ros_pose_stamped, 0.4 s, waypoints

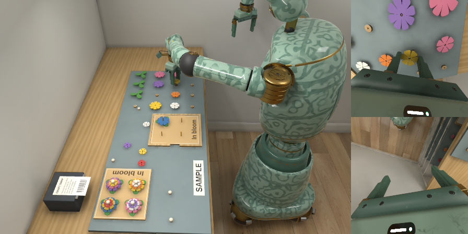R 378 -300 214, 0 -1 -100, 57 82 -1, 110. L 607 49 56, 0 1 -100, -9 -100 -1, 43. Base. Camera 30 1109 924, 35 -64 -68, -89 -46 -2
right_pose: {position: {x: 0.3783, y: -0.2999, z: 0.2136}, orientation: {x: -0.300, y: -0.954, z: 0.003, w: 0.001}}
right_gripper: {position: 0.1100}
left_pose: {position: {x: 0.6065, y: 0.0493, z: 0.0558}, orientation: {x: -0.999, y: 0.043, z: 0.000, w: 0.005}}
left_gripper: {position: 0.0431}
base: {forward: 0.0000, left: 0.0000, turn_left: 0.000}

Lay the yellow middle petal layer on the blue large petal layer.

right_pose: {position: {x: 0.3780, y: -0.2989, z: 0.2141}, orientation: {x: -0.300, y: -0.954, z: 0.004, w: 0.001}}
left_pose: {position: {x: 0.5625, y: 0.2059, z: 0.0793}, orientation: {x: -0.995, y: 0.098, z: 0.001, w: 0.003}}
left_gripper: {position: 0.0400}
